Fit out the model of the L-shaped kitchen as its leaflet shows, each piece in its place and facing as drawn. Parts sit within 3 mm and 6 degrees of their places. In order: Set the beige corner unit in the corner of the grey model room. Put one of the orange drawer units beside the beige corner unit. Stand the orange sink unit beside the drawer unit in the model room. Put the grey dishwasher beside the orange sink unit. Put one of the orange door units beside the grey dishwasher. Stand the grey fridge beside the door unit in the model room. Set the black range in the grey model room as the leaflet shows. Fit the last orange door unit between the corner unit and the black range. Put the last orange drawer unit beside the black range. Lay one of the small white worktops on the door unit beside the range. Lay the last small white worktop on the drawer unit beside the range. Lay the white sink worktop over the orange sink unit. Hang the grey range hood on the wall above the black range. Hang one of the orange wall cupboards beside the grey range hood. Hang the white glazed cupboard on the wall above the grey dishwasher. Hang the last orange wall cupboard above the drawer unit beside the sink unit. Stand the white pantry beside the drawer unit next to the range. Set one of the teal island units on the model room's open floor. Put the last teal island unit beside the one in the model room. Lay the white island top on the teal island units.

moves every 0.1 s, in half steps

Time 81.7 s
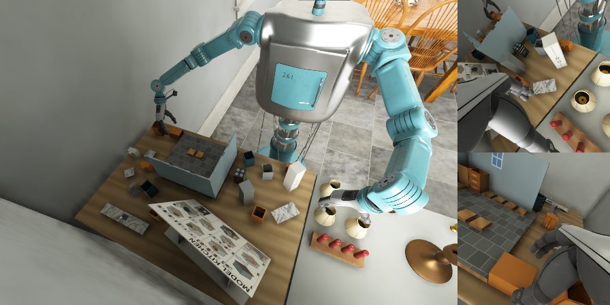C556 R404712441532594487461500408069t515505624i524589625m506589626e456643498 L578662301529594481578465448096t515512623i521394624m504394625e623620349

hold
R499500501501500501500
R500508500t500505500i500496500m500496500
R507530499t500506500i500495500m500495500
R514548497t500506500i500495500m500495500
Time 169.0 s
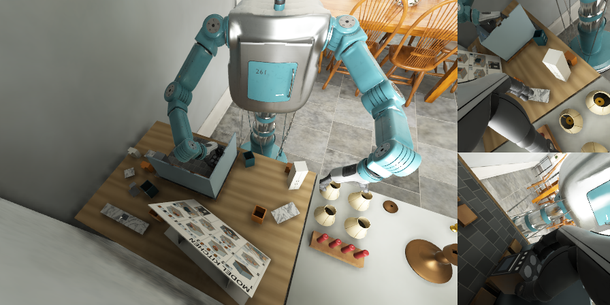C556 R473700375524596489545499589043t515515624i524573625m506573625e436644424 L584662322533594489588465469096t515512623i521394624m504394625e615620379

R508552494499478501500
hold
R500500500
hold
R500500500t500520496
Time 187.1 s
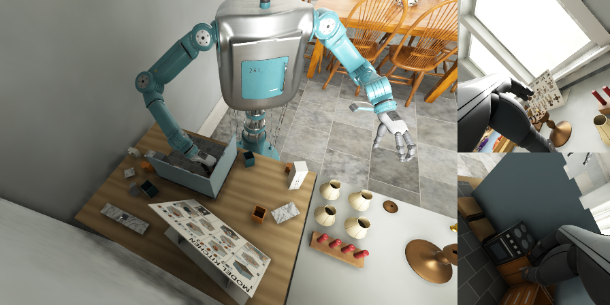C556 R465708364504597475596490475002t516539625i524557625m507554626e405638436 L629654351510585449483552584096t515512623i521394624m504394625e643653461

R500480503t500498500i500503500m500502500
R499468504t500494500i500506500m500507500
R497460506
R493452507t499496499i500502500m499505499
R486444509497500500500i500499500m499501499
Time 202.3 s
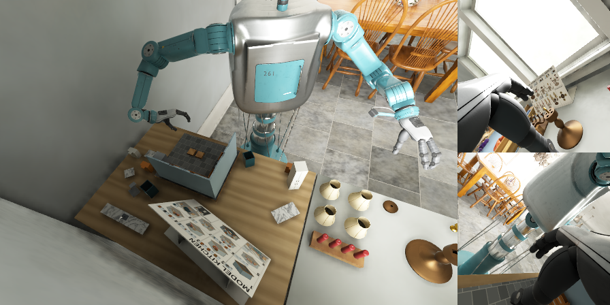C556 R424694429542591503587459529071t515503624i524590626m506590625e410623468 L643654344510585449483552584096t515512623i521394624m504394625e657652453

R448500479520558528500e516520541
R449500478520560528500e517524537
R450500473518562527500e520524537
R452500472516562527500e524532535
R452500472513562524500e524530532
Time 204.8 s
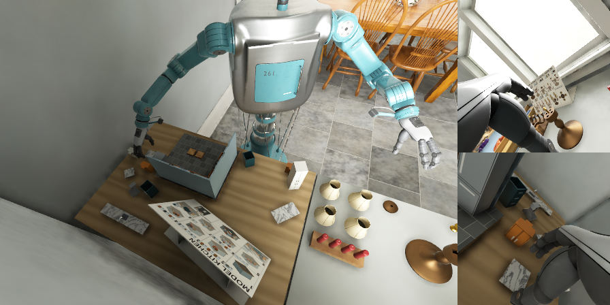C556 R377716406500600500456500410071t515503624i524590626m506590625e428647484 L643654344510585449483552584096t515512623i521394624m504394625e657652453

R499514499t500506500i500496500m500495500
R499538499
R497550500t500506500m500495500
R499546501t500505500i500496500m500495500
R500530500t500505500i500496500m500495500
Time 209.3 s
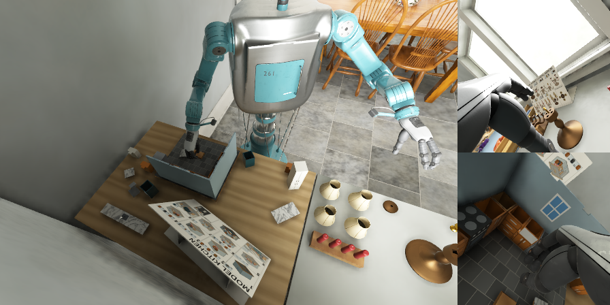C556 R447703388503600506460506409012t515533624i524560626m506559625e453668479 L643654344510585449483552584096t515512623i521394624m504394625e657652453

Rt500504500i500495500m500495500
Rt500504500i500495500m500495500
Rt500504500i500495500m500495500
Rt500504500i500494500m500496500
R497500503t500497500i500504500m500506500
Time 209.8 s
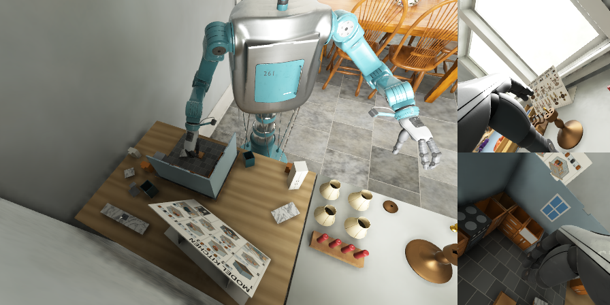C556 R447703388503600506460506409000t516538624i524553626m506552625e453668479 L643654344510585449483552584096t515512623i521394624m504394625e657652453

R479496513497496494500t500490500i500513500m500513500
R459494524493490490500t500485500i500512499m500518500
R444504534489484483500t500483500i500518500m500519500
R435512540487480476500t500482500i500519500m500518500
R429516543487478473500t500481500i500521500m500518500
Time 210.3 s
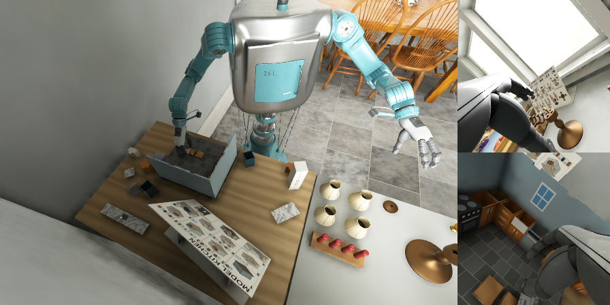C556 R434704396517599499473504404047t516516625i524577626m507578625e446659490 L643654344510585449484552584096t515512623i521394624m504394625e657652453

R432520540487480476500t500484500i500516500m500514500
R441530534490484479500
R455536528491488483500
R476524516
hold
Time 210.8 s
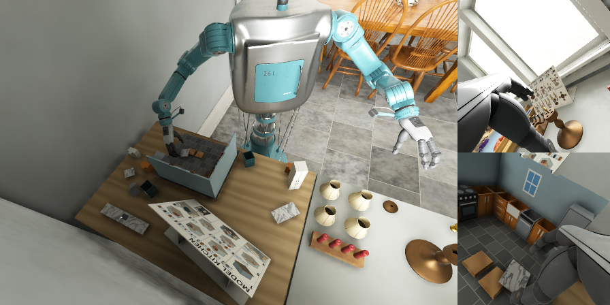C556 R423710403531595494484499401071t515503625i524590626m507589625e438650494 L643654344510585449484552584096t515512623i521394624m504394625e657652453

hold
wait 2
R501500501
hold
R501500501
hold
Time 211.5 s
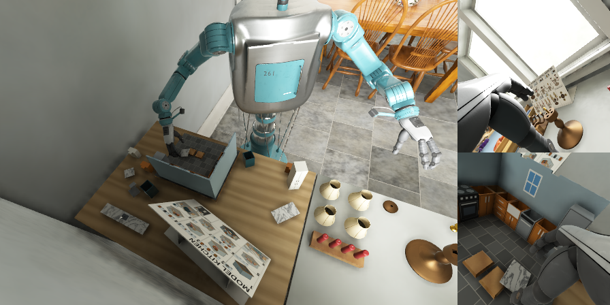C556 R423710403531595494484500401072t515503625i524590626m507589625e438650494 L643654344510585449483552584096t515512623i521394624m504394625e657652453

hold
R501504499i500501500m500499500
R507526499t500504500i500496500m500495500
R510548499i500496500
R511548500t500504500m500495500
R510536499t500504500i500496500m500495500
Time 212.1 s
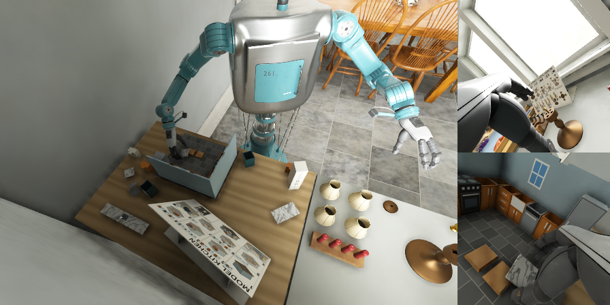C556 R425718403531595495484500401064t516507625i524586626m506585625e440653492 L643654344510585449483552584096t515512623i521394624m504394625e657652453

R507520499t500504500i500496500m500495500
Rt499504500i500496500m500495500
Rt499504500i500496500m500495500
Rt500504500i500495500m500495500
Rt500504500i500495500m500495500
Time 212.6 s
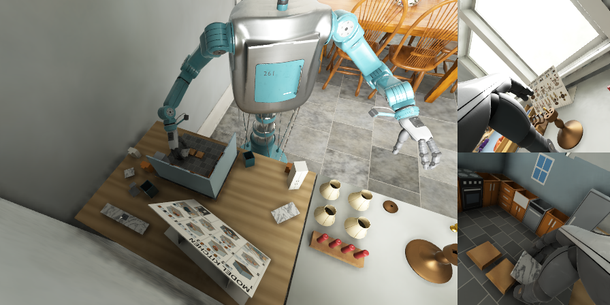C556 R426720403531595494484500401051t515512625i524580626m506577625e441654492 L643654344510585449483552584096t515512623i521394624m504394625e657652453

Rt500504500i500495500m500495500
Rt500499500i500494500m500499500
Rt500499500i500494500
Ri500494500
Rt500506499i499498499m500497499
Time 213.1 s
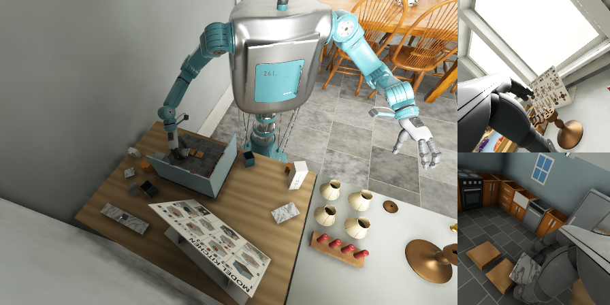C556 R426720403531595494484500401048t515511625i524573626m506575626e441654492 L643654344510585449483552584096t515512623i521394624m504394625e657652453

Rt501513499i499497499m500494499
Rt501517498i499495499m500493498
Rt501515498
Rt501515498i499492499m500492498
hold
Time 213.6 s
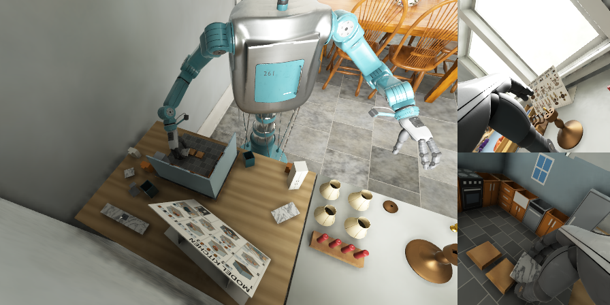C556 R426720403531595495484500401044t515514624i524574626m507574625e441654492 L643654344510585449483552584096t515512623i521394624m504394625e657652453

R500498500
R501496499
R501494499
R503492497
R504488496
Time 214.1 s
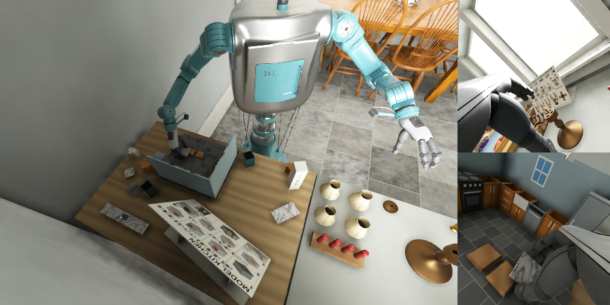C556 R427719402531595494484500401044t515514624i524573626m507573625e441654492 L643654344510585449483552584096t515512623i521394624m504394625e657652453

R506484494
R507480493
R510478490
R518478482
R530478473
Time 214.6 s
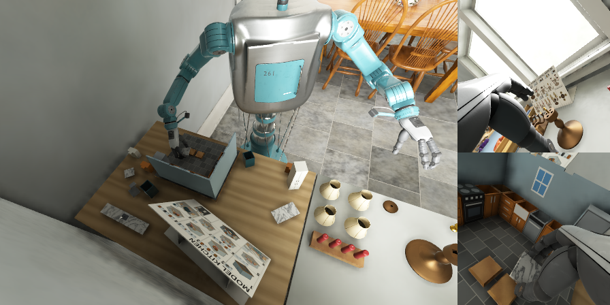C556 R430713399531595495484500401044t515514624i524573626m507573625e440653492 L643654344510585449483552584096t515512623i521394624m504394625e657652453

R537478466
R541476462
R554472449501502501500e511530469
R569468436504506507500
R576466429509512517500
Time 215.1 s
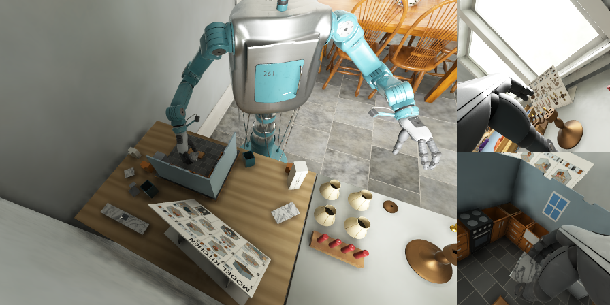C556 R444706386527596496481502402044t515514624i524573626m507573625e442659485 L643654344510585449483552584096t515512623i521394624m504394625e657652453

R575466430511518523500
R571468432514522525500
R568472435516522527500e548550390
R563482439513520524500e551538392
R555492448510514518500
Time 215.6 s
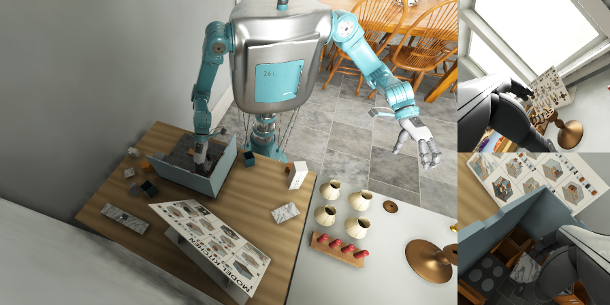C556 R462700368506600505462507408044t515514624i524573626m507573625e452672459 L643654344510585449483552584096t515512623i521394624m504394625e657652453

R531498469506508508500
R510500490
R500502500500500500500
hold
R501500499
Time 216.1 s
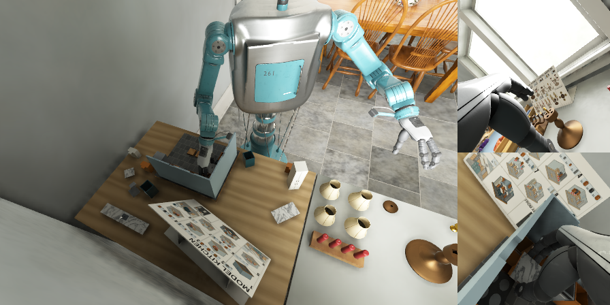C556 R464700366503600507460508409044t515514624i524573626m507573625e456674452 L643654344510585449483552584096t515512623i521394624m504394625e657652453

R511502494501498501500
R521504487
R527504479
R525504474
R514506483
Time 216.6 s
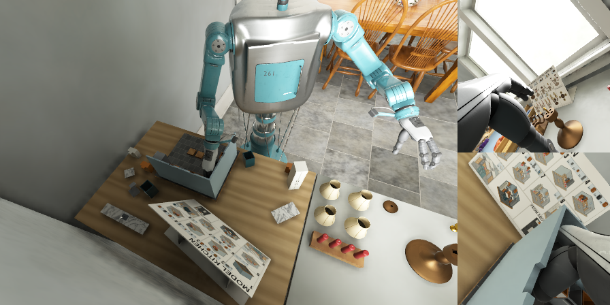C556 R470701361502600508461508408044t515514624i524573626m507573625e459674447 L643654344510585449483552584096t515512623i521394624m504394625e657652453

hold
R500502500
R500502500
R500506500
R501512501
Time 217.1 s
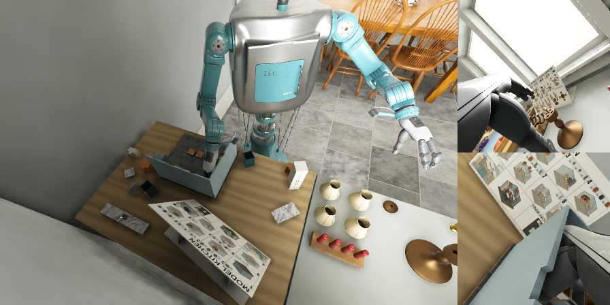C556 R470702361503600507461508408044t515514624i524573626m507573625e459674447 L643654344510585449483552584096t515512623i521394624m504394625e657652453

R501512501
R500510500
hold
hold
Rt500511499i500495499m499494499
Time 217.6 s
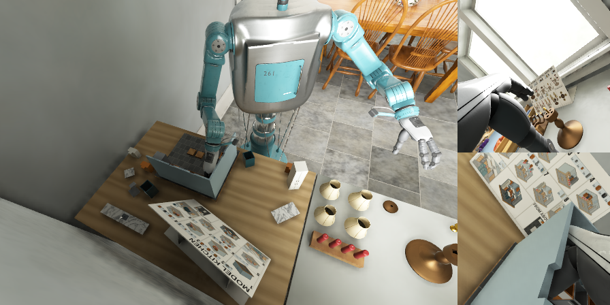C556 R470703361503600507461508408044t515514624i524573626m507573625e460675447 L643654344510585449483552584096t515512623i521394624m504394625e657652453

Rt500504500i500498500m500498500
R500500500t500499500i500501500m500501500
R500498500t500499500m500502500
Rt500499500i500502500m500502500
R499494501t500498500i500503500m500503500
R494476509499502499500t500496500i500506500m500506500
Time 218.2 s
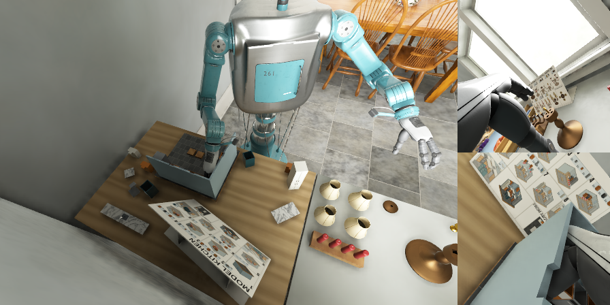C556 R470703361503600507461508408049t515512625i524576626m507576626e460675447 L643654344510585449483552584096t515512623i521394624m504394625e657652453

R486458523497506497500t500498500i500506500
R462450550494514497500t500501500
R435450571491522494500t500503500
R408448567489528492500
R393444551486532492500
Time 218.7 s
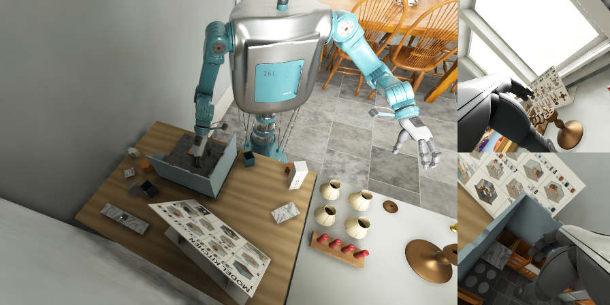C556 R457690374508600500447504415055t515512625i524581626m507581626e455673460 L643654344510585449484552584096t515512623i521394624m504394625e657652453

R386440539484534493500
R384438534484536493500
R383438533483536494500
R384440534483536497500
R384440534483534497500
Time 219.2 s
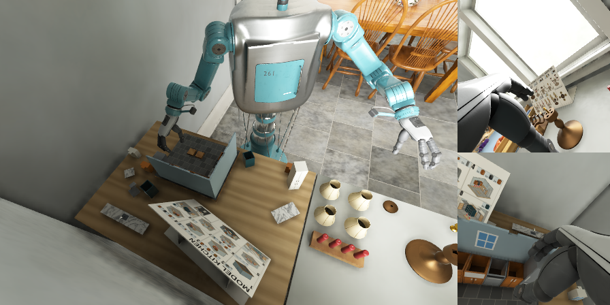C556 R426674383511598481423496436055t515512625i524581626m507581626e450670466 L643654344510585449484552584096t515512623i521394624m504394625e657652453

R386440533484532499500e470486499
R390442531486530500500
R398448529487526501500
R438468517
R480488506499504501500
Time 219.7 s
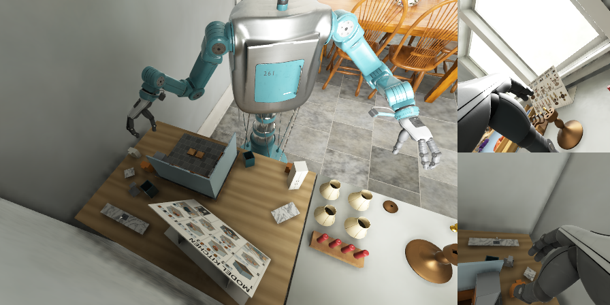C556 R400660390506594467411491456055t515512625i524582626m507581626e443667464 L643654344510585449484552584096t515512623i521394624m504394625e657652453

R499498501
hold
B499499501
B494493509
B486482525
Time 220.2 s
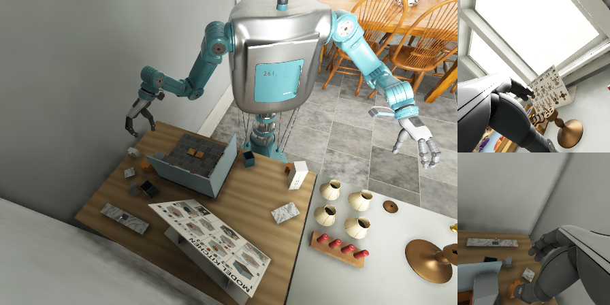C556 R400660389506594468411490456055t515512625i524582626m507581626e441667464 L643655345511585449482552584096t515512623i521394624m504394625e656652455

B477470541
R494502503 B471461551
B468458555
B470460552
B475467544
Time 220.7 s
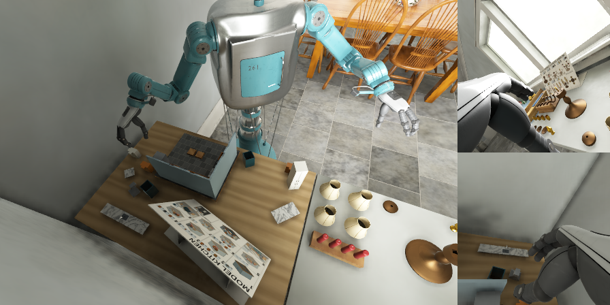C556 R395660377512594469421491440055t515512625i524582626m507581626e422667458 L642654380520585452467552579096t515512623i521394624m504394625e635652490

B483478530
B493491513
hold
hold
hold
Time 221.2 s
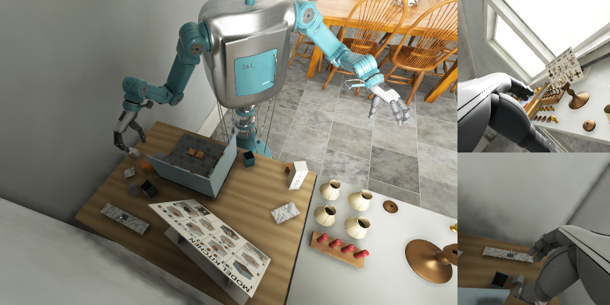C556 R395660373514594470424490435055t515512625i524582626m507581626e417667455 L641655389523585453463552577096t515512623i521394624m504394625e627652499

hold
hold
hold
R480508500504504501500t500498500i500502500m500503500
R455520503510510504500t500492500i500508500m500508500
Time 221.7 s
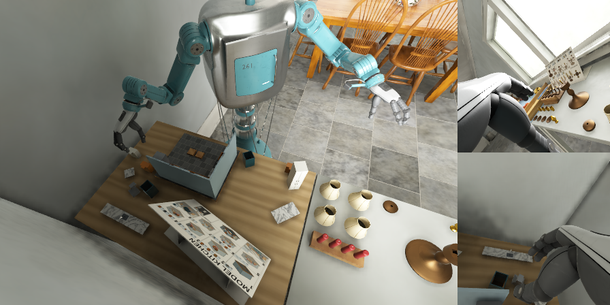C556 R393660373513595471424491436055t515512625i524582626m507582626e417666455 L641654389523585453463552577096t515512623i521394624m504394625e627652498

R426542506518520507500m500508500
R410564506525530508500
R402578505530534510500
R401586503531534508500
R407596506525528506500
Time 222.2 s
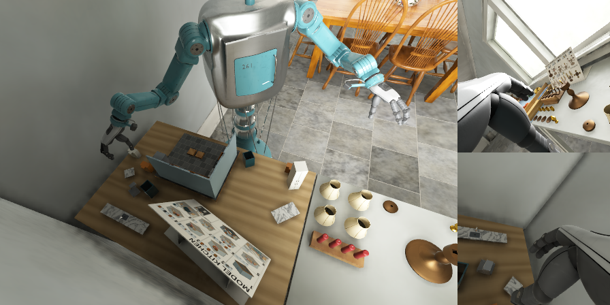C556 R369677375502600492410498456070t515504625i524589626m507589626e412663452 L641654389523585453463552577096t515512623i521394624m504394625e627652499

R418604506518520504500
R445616504e504504499
R469626503503504503500e516512504
R489620503e523516503
R497600500
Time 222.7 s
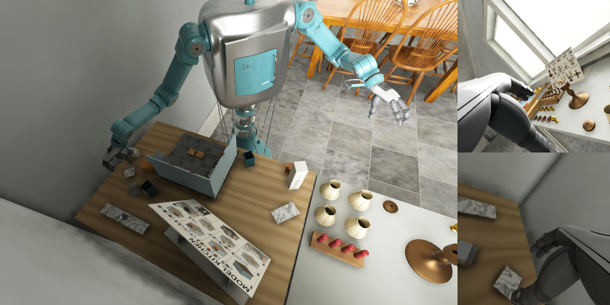C556 R356708377500600501406501465071t515504625i524589626m507590626e413664450 L641654389523585453463552577096t515512623i521394624m504394625e627652499

R501560499
R503522500
hold
hold
R497526500t500502500i500499500m500497500
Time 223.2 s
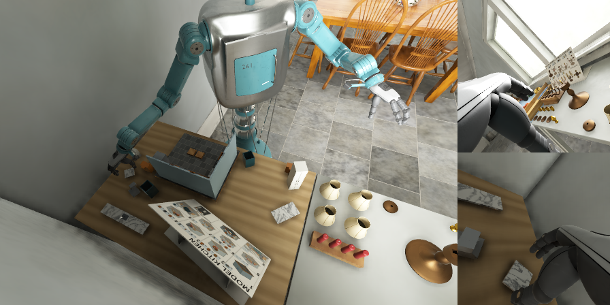C556 R356715377500600500406500465071t515504625i524589626m507589626e415665450 L641654389523585453463552577096t515512623i521394624m504394625e627652499

R497550500499500499500t500504500i500497500m500495500
R499552499t500504500
R500538500t500504500i500497500m500495500
R500522500t500504500i500497500m500495500
Rt500504500m500495500
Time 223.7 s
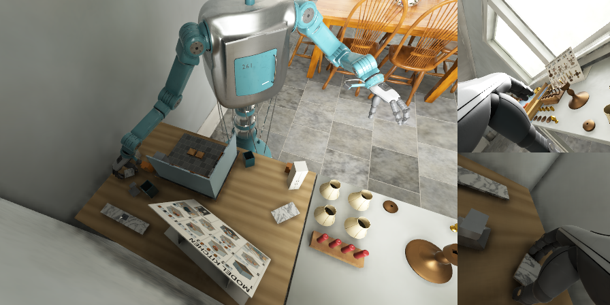C556 R356726377500600500406500465060t515509625i524586626m507583626e417666447 L641654389523585453463552577096t515512623i521394624m504394625e627652499

Rt500504500i500497500m500495500
Rt500504500i500496500m500495500
Rt500504500m500494500
Rt500504500i500496500m500494500
Rt500504500i500495500m500498500
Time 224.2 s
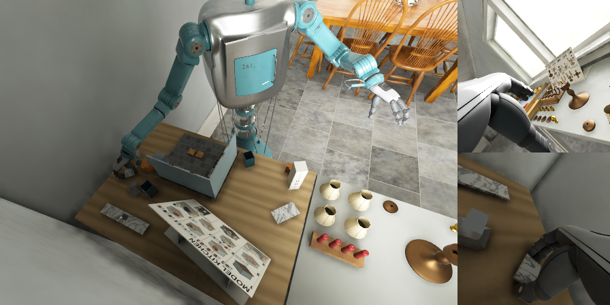C556 R356726377500600500406500465049t515514625i524581626m507575626e417666447 L641654389523585453463552577096t515512623i521394624m504394625e627652499

Rt500499500i500495500
Ri500494499m500500499
Ri500493499
Ri500494500
Rt500505500i500499500m500498500
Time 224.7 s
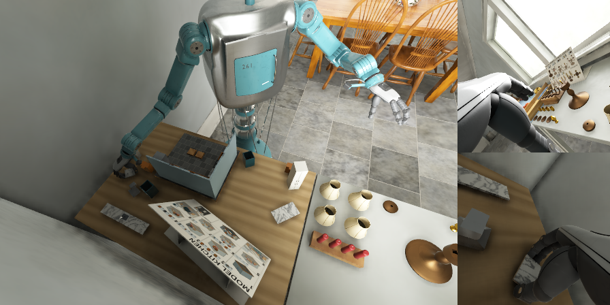C556 R356726377500600500406500465048t515512625i524573625m507575625e417666447 L641654389523585453463552577096t515512623i521394624m504394625e627652499

Rt500511499i499499499m500496499
Rt501516498i499496499m500494499
Ri499494499
Rt501514498i499492499m500492498
hold
hold
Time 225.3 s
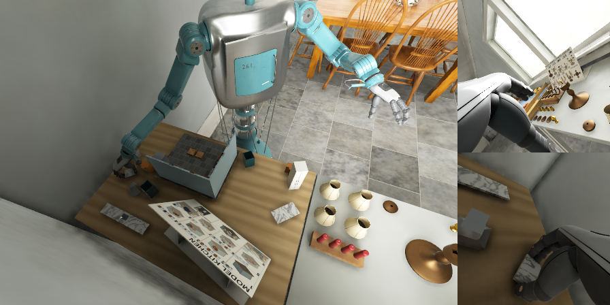C556 R356726377500600500406500465044t515515624i523574625m507574625e417666447 L641654389523585453463552577096t515512623i521394624m504394625e627652499

R500498500
R500496500
R500492500500498500500
R500490500
R500486500500498500500
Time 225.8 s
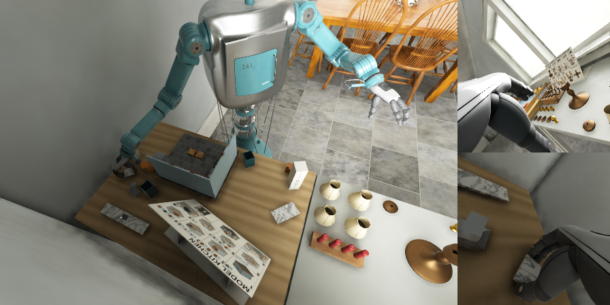C556 R356724377500600500407500464044t515515624i523574625m507574625e416666448 L641654389523585453463552577096t515512623i521394624m504394625e627652499

R501482501500496500500
R500474500500494500500
R499466501500492500500
R500456500500484500500
R500448500501476499500
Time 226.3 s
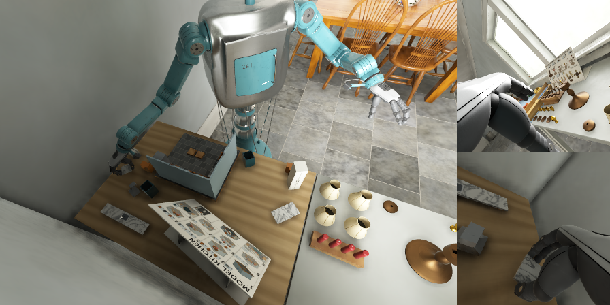C556 R356715377500600500411500455044t515515624i523574625m507574625e414664451 L641654389523585453463552577096t515512623i521394624m504394625e627652499

R500440500501470499500
R500434500501464499500
R501416501500452497500
R510400504501440496500
R531402511503434497500
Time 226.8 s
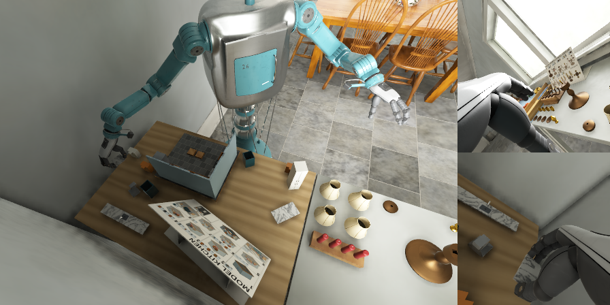C556 R358693378502600502438502421044t515515624i523574625m507574625e404656460 L641654389523585453463552577096t515512623i521394624m504394625e627652499

R554418520501432499500
R571440528501432499500
R581458532504432499500
R585472534504432499500
R585482534503432497500
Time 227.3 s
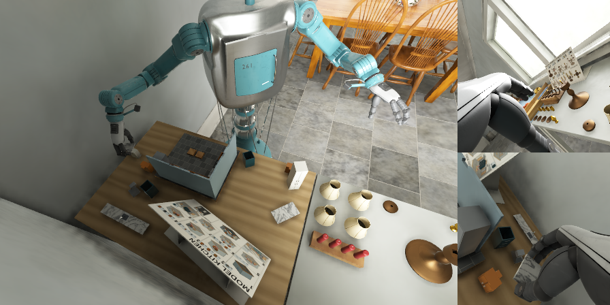C556 R378680385499600505497505400044t515515624i523574625m507574625e399648472 L641654389523585453463552577096t515512623i521394624m504394625e627652499

R586490535503432497500
R586496535504432499500
R585500534504434499500
R585502531504434499500
R586502529503432500500
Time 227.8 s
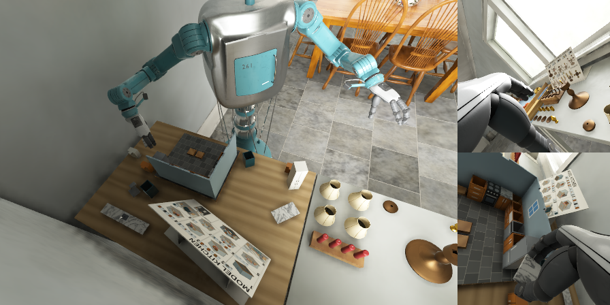C556 R401679394495600506556507417044t515515624i523574625m507574625e399645477 L641654389523585453463552577096t515512623i521394624m504394625e627652499

R588502525503432500500
R588502522504432501500
R588502520503432503500
R589502515501434501500
R589500510501434501500
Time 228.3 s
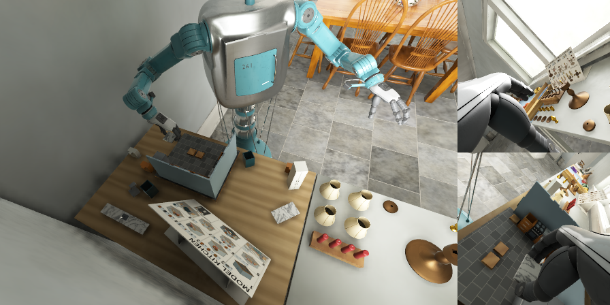C556 R424679399490599503594511466044t515515624i523574625m507574625e395642472 L641654389523585453463552577096t515512623i521394624m504394625e627652498

R592500504501434501500
R592500498501434501500
R593500491501432501500
R590500486500434500500
R575500484500448500500e491448387
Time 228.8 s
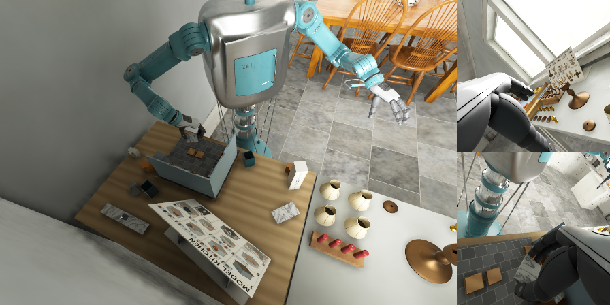C556 R448679397487599497596513527044t515515624i523574625m507574625e390635447 L641654389523585453463552577096t515512623i521394624m504394625e627652498

R558500484500462500500e497450407
R549500484499468499500e507460419
R545502483499468499500e522496432
R549504481499466501500e545546440
R557508480499462501500e565578443
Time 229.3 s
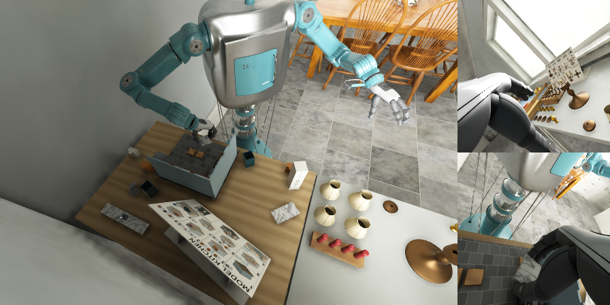C556 R462680393488599492582514556044t515515624i523574625m507574625e394632426 L641654389523585453463552577096t515512623i521394624m504394625e627652498

R564510479499460499500e576576443
R565528477497454500500
R568556477496442501500
R551578483499442501500e575540459
R524588493499452501500
